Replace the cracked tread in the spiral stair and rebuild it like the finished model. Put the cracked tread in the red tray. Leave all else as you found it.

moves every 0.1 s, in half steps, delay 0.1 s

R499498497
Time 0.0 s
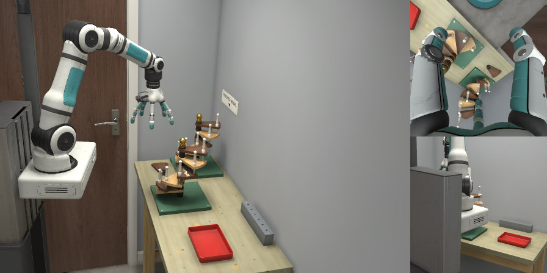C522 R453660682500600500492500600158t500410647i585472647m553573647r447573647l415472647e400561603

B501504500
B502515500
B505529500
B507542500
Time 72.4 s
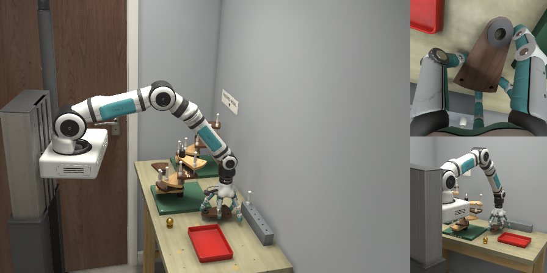C522 R538753641499600499534501594076t500455646i589471645m528539646r474537646l411471645e467618628

R498522499
R498510499
hold
hold
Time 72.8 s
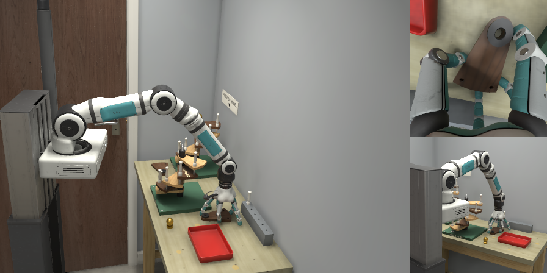C522 R538755641500600499534501594076t500455646i589471645m529539646r474536646l411471645e468620628

R496500498t500510497m493492498r506494498
Rt500501500m499500500r500500501
Rt500499500m500501500r500501500
Rm500501500r500501500
Rt500500499m500501500r499501500
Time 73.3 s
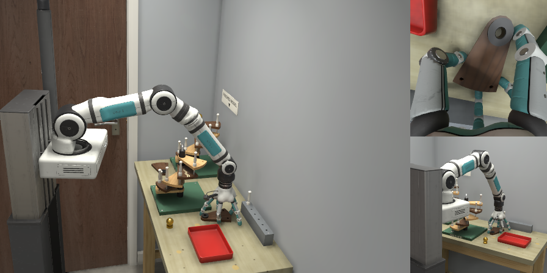C522 R538755641500600499534501594079t500452647i589471645m530540646r473537646l411471645e468620628

Rm501501500r499502500
Rt500496500i502499499m503505500r496506500l498499499
Rt500493500i512496494m505507500r494509500l488496493
Ri513496492m505508501r494509501l484495491
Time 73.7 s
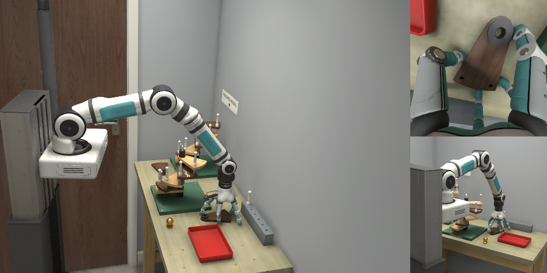C522 R538755641500600499534501594087t500448646i593470643m531542646r471541646l408470644e468620628

Rt500497500i515495490m504507501r495507500l485495490
R498496499i512496491l488496491
R498478499i509497493r497503500l492497493
R496454498t500502500i507498494m499500500r500499500l494498495
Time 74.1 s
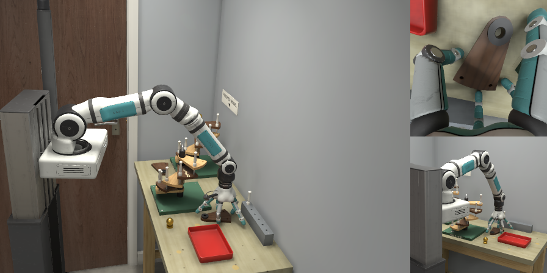C522 R538754642500600499534501594099t500445646i609464633m535548647r466547646l390465632e467619628

R497422497t500505500m496494500r504495500
R497402497500498500500t500508500m494491500r506492500
R501392498500496500500t500510500m493490500r507490500
R498390499499496502500t500511500m493490500r507490500
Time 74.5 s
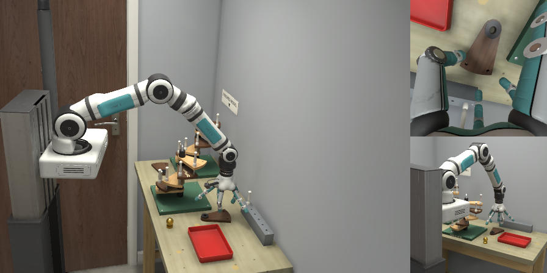C522 R538735641500600499533501595081t500453646i613463629m529541647r471540646l387463629e462605627

R498388499499496502500t500511500m493490500r507491500
R499388497500496500500t500511500m493491500r507491500
R499388497502496501500t500509500m493491500r507491500
R496388498502496501500t500504500m497495500r503495500
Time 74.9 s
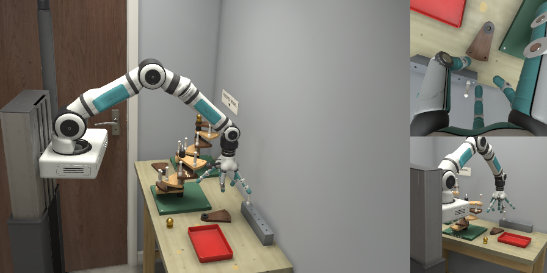C522 R538711642500600499530501595054t500467646i613463629m521529647r479529646l387463629e455591625

R490394504500496500500t500503500m497495500r503496500
R479402513500496500500t500502499i499500500m498498499r501498499
R466410523499496502500t500509497i496501503m495493497r505494498l502501502
R453418528499496502500t500500501i501500500m499499500r501498501l500500499
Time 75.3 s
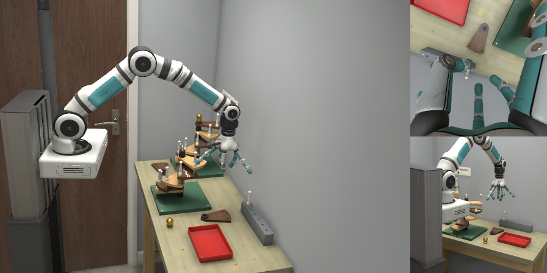C522 R534690645500600499527501596042t500472645i611464630m517524646r482524646l388464630e445580625

R440430538502496501500t500503499i500500501m497496499r502497499l501500500
R431438545502496501500t500496502i502500499m501502501r499501501l499499498
R422448550500496500500m501501501
R418458554500496500500t500497501l499500500
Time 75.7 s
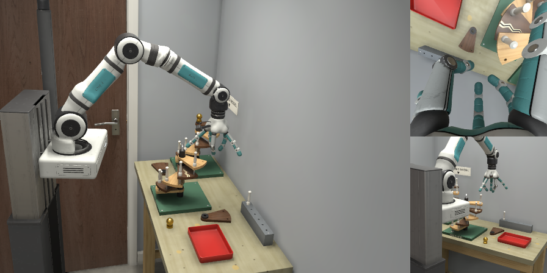C522 R520677654501600499524501597041t500471646i613464629m517523646r483523646l388463629e432570626

R416474555502496501500
R415486557501496503500
R412500558501496503500l501500500
R410510557500496500500
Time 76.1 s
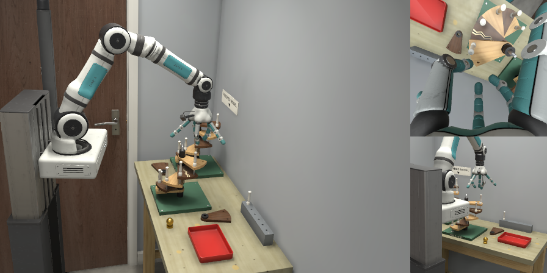C522 R502674667500600499521500598043t500470646i613464629m517524647r483524647l388464630e420564628

R421518549500496500500l499500499
R435526540502496501500l498499498
R462548523l498499498
R483568508502498501500l496499497
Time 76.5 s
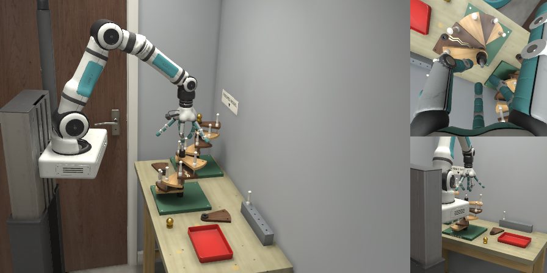C522 R488680676501600500519500598043t500470646i613464629m517524647r483524647l390464632e416562631

R496568500
R499556497l498500498
R499542497500500500500
R497534497
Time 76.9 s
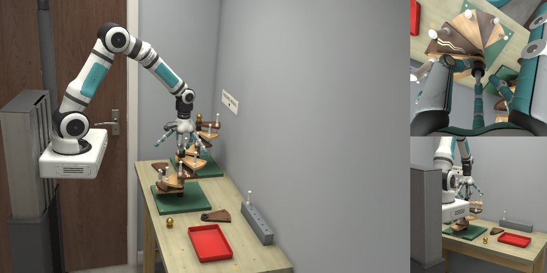C522 R488694676500600500518500598043t500470646i613464629m517524647r483524647l387464629e421566634

R499518497
hold
hold
Rt500501500m499498500r501499500
Rt500505500m497496500r503496500
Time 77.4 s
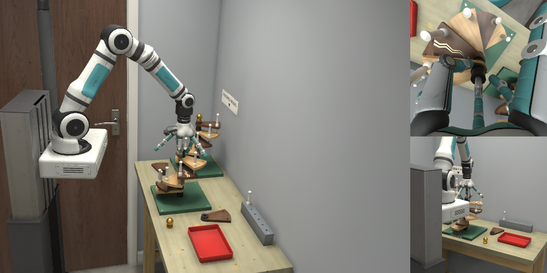C522 R488696676500600500518500598043t500470646i613464629m517524647r483524647l387464629e423567635

Rm497496500
Rt500505500m497496500r503496500
Rt500505500m497496500r503496500
Rt500505500m497496500r503496500
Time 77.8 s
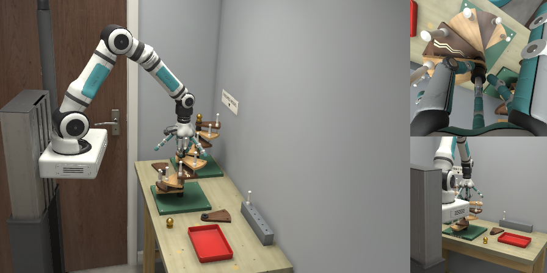C522 R488696676500600500518500598032t500476646i613464629m514519647r486520647l387464629e423567635

Rt500505500m497495500r503496500
Rt500505500m497495500r503496500
Rt500499500m499499500r503496500
Rt500505497i499500500m497496497r503496497l501500501
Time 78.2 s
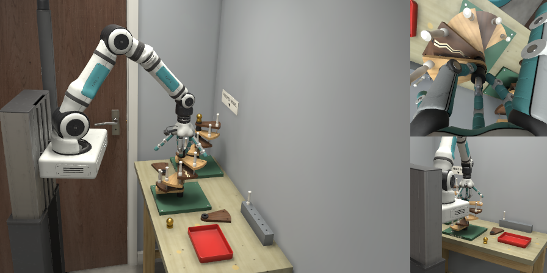C522 R488696676500600500518500598023t500480647i613464629m512516648r488516647l387464629e423567635

Rt500513493i497501503m492490493r507491494l505501504
Rt500519489i494502505m489486490r510487490l506502505
Rt500515492i494502505m491489493r508490493l506502505
Ri494502505m492489493l506502505
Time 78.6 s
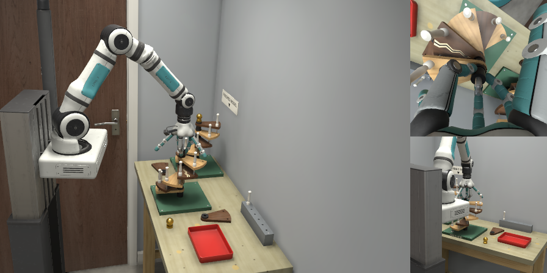C522 R488696676500600500518500598021t500482646i609465633m511515647r489515646l392465633e423567635

Ri494502505l506502505
Ri494502505l506502504
Ri494502504l506502504
R497496497l507502504
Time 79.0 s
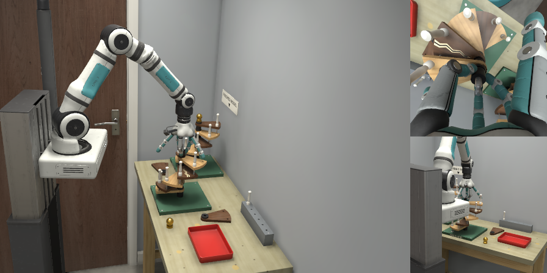C522 R488696676500600500518500598021t500482646i602467639m511515647r489515646l399467639e423567635

R497480497i497500502l507502504
R498460499i495501503l507502504
R498442499t500513493i496501502l507502503
R499436497i499500500
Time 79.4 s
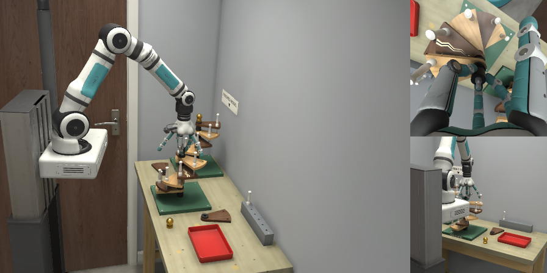C522 R488691676500600500518500598021t500482646i596469642m511515647r489515646l407470643e419565633

R497442497i499501500
R497454497i497501501
R498474499
Ri495501502
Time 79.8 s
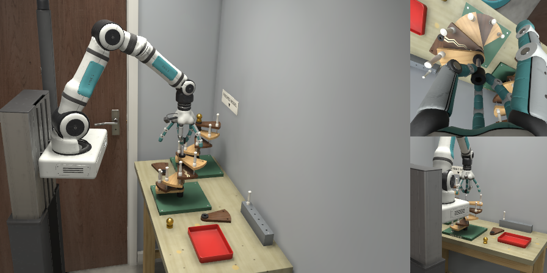C522 R488680676500600500518500598021t500482646i593470643m511515647r489515646l411471645e415562631

R499498497
hold
R497494497
R496482498500498500500
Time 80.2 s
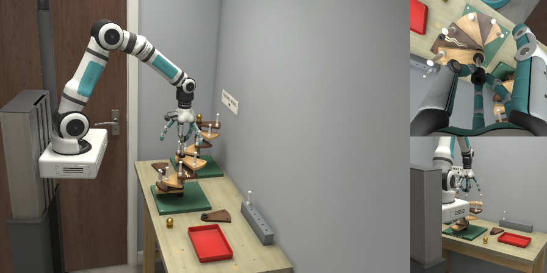C522 R488679676500600500518500598021t500482646i589471645m511515647r489515646l411471645e415562630

R495470502500494500500
R487472510500490500500
R480488517500488500500
R469524528500486500500
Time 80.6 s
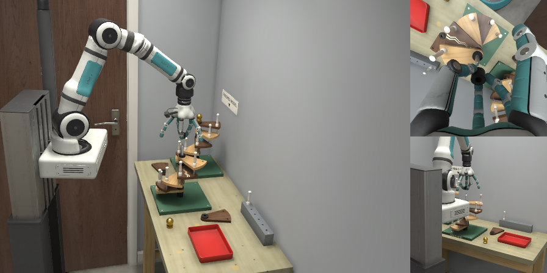C522 R487675678500600500513501599021t500482646i589471645m511515647r489515646l411471645e412561630

R460556537500486500500
R455576544500486500500
R453582545501484498500t500514492m491488492r509489492
R453584543501484498500t500516491m490486491r510488491
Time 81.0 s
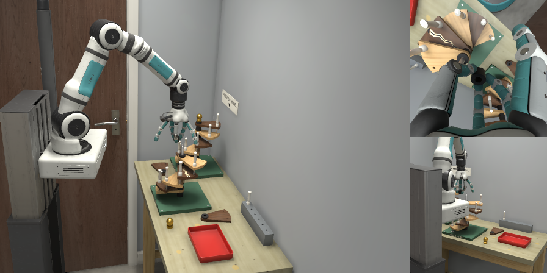C522 R477690688500600499501501600021t500482646i589471645m511515647r489515646l411471645e415564637

R452586542500486500500t500518489m489485490r511486490
R453584545502486501500t500519488m488484489r512486489
R453584545503486499500
R453584545501486498500
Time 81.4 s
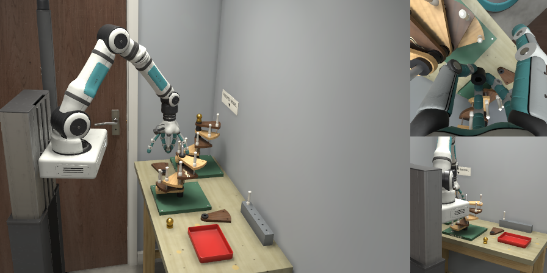C522 R469706697500600499491501600020t500482646i589471645m511515647r489515646l411471645e419571648

R453584545500486500500
R453584545502484501500
R453584543503484499500
R453584543501486498500
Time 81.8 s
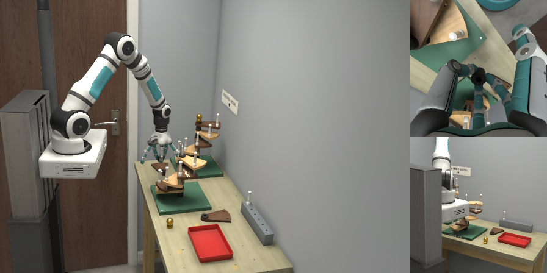C522 R459725707501600499480501598020t500482646i589471645m511515647r489515646l411471645e422581662

R454584546500486500500
R459582541502486501500
R465580531503486499500
R478568517
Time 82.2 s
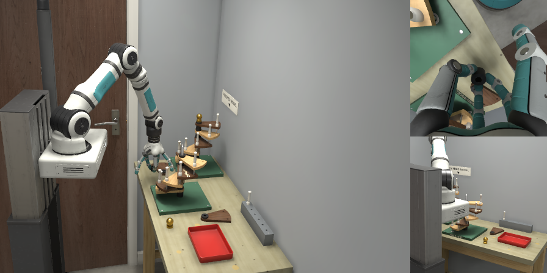C522 R450744717501600499470501595020t500482646i589471645m511515647r489515646l411471645e422594674

R491554505500496500500
R498536499500498500500
R499522497t500513493i499501501m491489492r508490493l500500501
R499510497
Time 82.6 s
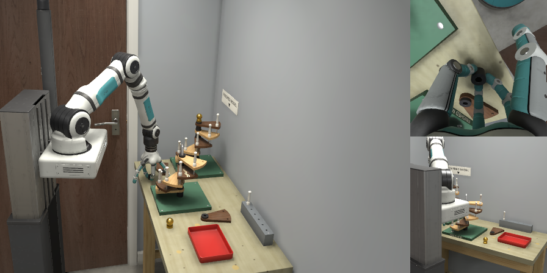C522 R448755718501600499467502594020t500482646i589471645m511515647r489515646l411471645e424602679

hold
Rt500515491m490488492r510489492
Rt500517490m489487491r511487491
Rt500514492m491489493r508490493
R499498497t500505498m497496498r503496498
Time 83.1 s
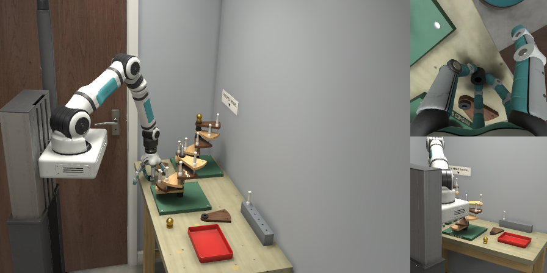C522 R448755718501600499467501594020t500482646i588471646m511514646r489515646l411471646e424602679

Rt500499500m500501500r500501500
Rr500501500
Rt500500499m501501500r500501500
Rt500500499m501501500r500501500
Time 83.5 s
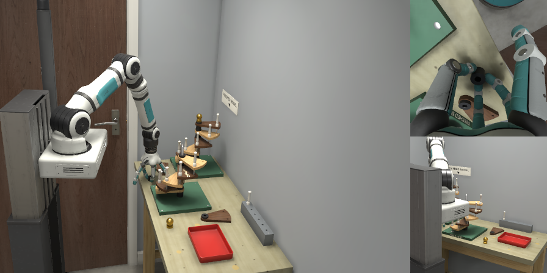C522 R448755718501600499467501594024t500479646i588471646m512515646r488516646l411471646e424602679

Rt500498500m502503500r498503500
Rt500493500i508497496m505507500r495507500l492497496
Rt500493500i515495492m505508500r495508500l487496492
Rt500496500i518494488m505507500l484495489
